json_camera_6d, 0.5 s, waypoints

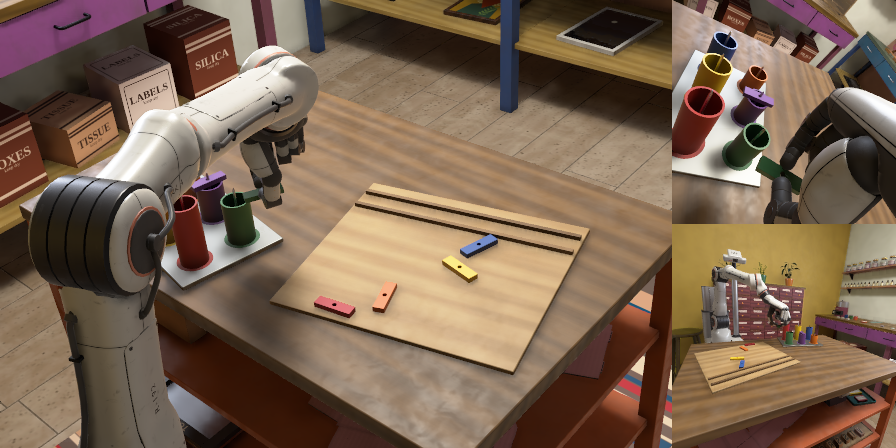R -108 -47 1445, 10 78 62, -29 -58 77, 4, tips 24 48 154, 26 81 157, 9 64 89, -14 60 80, -31 59 72. Base. Camera 902, -10 -81 -57
{"arm": {"position": [-0.108, -0.047, 1.445], "rotation": [-0.953, 0.252, -0.169, -0.288, -0.576, 0.765], "gripper": 0.004, "thumb": [0.024, 0.048, 0.154], "index": [0.026, 0.081, 0.157], "middle": [0.009, 0.064, 0.089], "ring": [-0.014, 0.060, 0.080], "little": [-0.031, 0.059, 0.072]}, "base": [0.000, 0.000, 0.000]}

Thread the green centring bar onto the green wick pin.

{"arm": {"position": [-0.162, -0.080, 1.481], "rotation": [-0.819, 0.394, -0.417, -0.570, -0.480, 0.667], "gripper": 0.000, "thumb": [0.026, 0.056, 0.151], "index": [0.027, 0.073, 0.153], "middle": [0.009, 0.064, 0.089], "ring": [-0.014, 0.059, 0.080], "little": [-0.031, 0.059, 0.073]}, "base": [0.000, 0.000, 0.000]}
